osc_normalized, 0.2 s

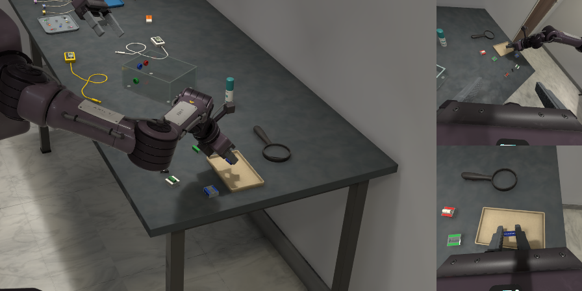R 631 -242 59, 60 0 -80, 0 -100 0, 23. L 484 157 309, 20 -78 -60, -77 -50 39, 110. Camera -399 -1550 1172, 51 67 -54, 81 -58 4

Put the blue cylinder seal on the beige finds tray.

[0.016, -0.030, -0.052, 0.000, 0.000, 0.000, 0.67, 0.000, -0.003, 0.000, 0.000, 0.000, 0.000, -1.00]
